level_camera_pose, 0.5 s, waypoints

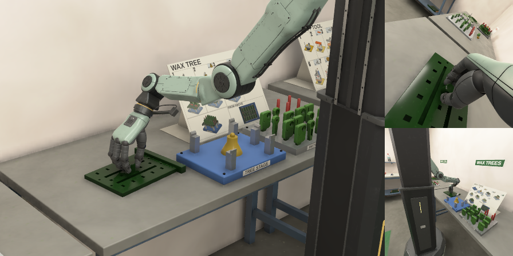R -176 850 1754, 0 100 0, -69 0 -73, 22, tips 20 35 149, 27 77 151, 5 75 151, -16 74 146. Base. Camera 863, 1 38 93, 100 -2 0
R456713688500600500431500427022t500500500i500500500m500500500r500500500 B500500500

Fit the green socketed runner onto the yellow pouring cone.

R456708688500600500431500428004t502522493i499483495m501491496r500493500
